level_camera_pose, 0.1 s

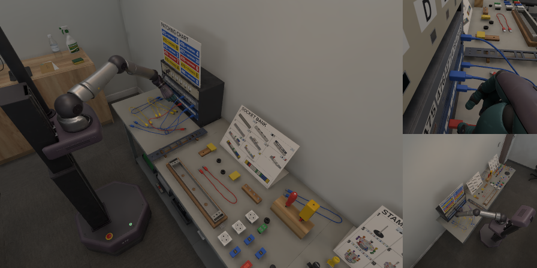R -163 941 1318, 51 83 23, 40 0 -91, 11, tips 14 29 124, 15 66 125, 7 43 70, -10 40 64, -22 39 57. Base. Camera 1842, 2 70 71, 100 -2 0
R459735579551583523540500409011t500500500i500500500m500500500r500500500l500500500 B500500500

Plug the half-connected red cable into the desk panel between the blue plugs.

R459734579551583522540500408010t501500500i500499500m500500503r500501501l501500502
